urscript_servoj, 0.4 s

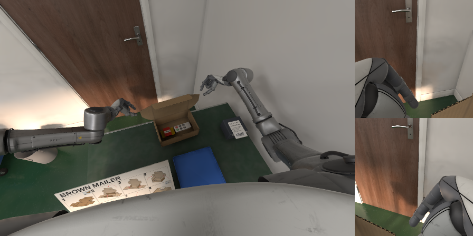R joints 23 31 -11 89 61 -64 13, 678 -252 215, -12 54 -83, 98 20 0, 12, tips 15 30 134, 17 70 136, 7 47 80, -11 44 72. L joints 48 61 -92 111 -8 -38 140, 590 155 217, 11 -55 -83, -98 -20 0, 12, tips 15 -30 135, 17 -71 136, 7 -47 80, -11 -44 71. Torso joints 928. Base. Head -9 57. Camera 125 -10 832, 53 -8 -84, -15 -99 0
servoj([0.3998, 0.5336, -0.1843, 1.5545, 1.0689, -1.1201, 0.2284]) # right
rq_move(226) # right
set_thumb([0.015, 0.030, 0.134]) # right
set_index([0.017, 0.070, 0.136]) # right
set_middle([0.007, 0.047, 0.080]) # right
set_ring([-0.011, 0.044, 0.072]) # right
servoj([0.8355, 1.0569, -1.5974, 1.9429, -0.1396, -0.6700, 2.4451]) # left
rq_move(224) # left
set_thumb([0.015, -0.030, 0.135]) # left
set_index([0.017, -0.071, 0.136]) # left
set_middle([0.007, -0.047, 0.080]) # left
set_ring([-0.011, -0.044, 0.071]) # left
set_torso([0.928])
set_base([0.000, 0.000, 0.0000])
set_head([-0.1504, 1.0010])

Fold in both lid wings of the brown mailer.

servoj([0.4070, 0.5154, -0.2120, 1.5331, 1.0810, -1.1136, 0.1889]) # right
rq_move(250) # right
set_thumb([0.016, 0.039, 0.132]) # right
set_index([0.017, 0.063, 0.134]) # right
set_middle([0.007, 0.047, 0.079]) # right
set_ring([-0.011, 0.044, 0.071]) # right
servoj([0.8558, 1.0091, -1.6250, 1.8892, -0.1518, -0.6348, 2.4436]) # left
rq_move(249) # left
set_thumb([0.016, -0.039, 0.133]) # left
set_index([0.017, -0.063, 0.134]) # left
set_middle([0.007, -0.047, 0.079]) # left
set_ring([-0.011, -0.043, 0.070]) # left
set_base([0.000, 0.000, 0.0002])
set_head([-0.1523, 1.0005])
